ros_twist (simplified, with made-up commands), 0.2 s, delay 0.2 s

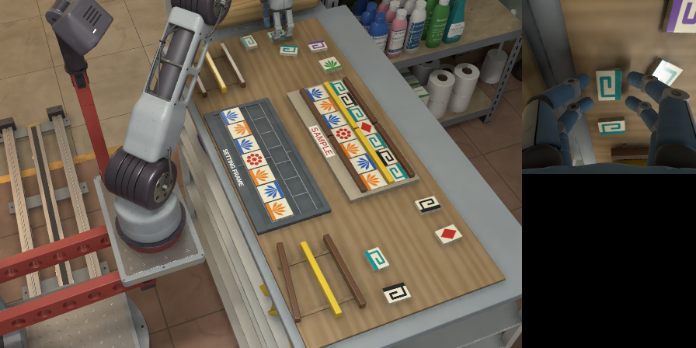R 830 429 40, 0 0 -100, -3 -100 0, 46, tips 18 -31 146, 18 30 147, -18 30 147, -18 -31 147. Base. Camera 245 -946 1165, 23 60 -77, 93 -36 0

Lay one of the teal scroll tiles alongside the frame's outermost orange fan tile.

twist: {linear: {x: -0.001, y: 0.000, z: -0.012}, angular: {x: 0.00, y: 0.00, z: 0.00}}
gripper: {position: 0.037}
thumb: {thumb_x: 0.000, thumb_y: 0.015, thumb_z: 0.000}
index: {index_x: 0.000, index_y: -0.015, index_z: 0.000}
middle: {middle_x: 0.000, middle_y: -0.015, middle_z: 0.000}
ring: {ring_x: 0.000, ring_y: 0.015, ring_z: 0.000}
cmd_vel: {linear: {x: 0.000, y: 0.000}, angular: {z: 0.00}}
